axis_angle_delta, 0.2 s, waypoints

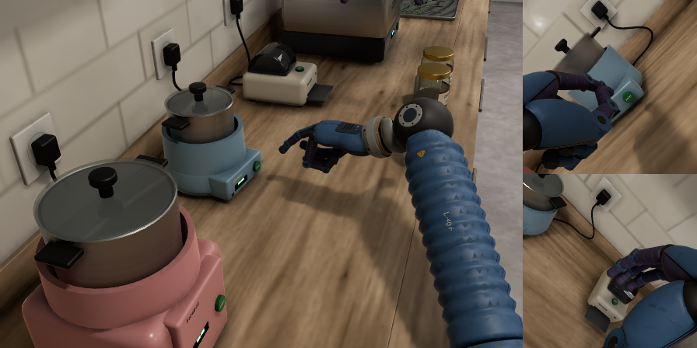R 725 -86 302, 0 0 -100, 100 0 0, 116, tips 15 -27 139, 23 111 142, 6 111 142, -11 111 137. L 777 178 56, 42 -7 -90, -89 15 -43, 0, tips 35 -90 107, 30 -118 142, 5 -31 68, -8 -27 63. Camera 561 983 606, 31 -78 -55, -94 -35 -4

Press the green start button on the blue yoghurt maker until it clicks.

right rotation: 0.61 -0.79 0.00 0.1
left position: 1.0 -0.2 -3.3; thumb: 0.0 0.0 0.0; index: 0.0 0.0 0.0; ring: 0.0 -0.1 -0.2
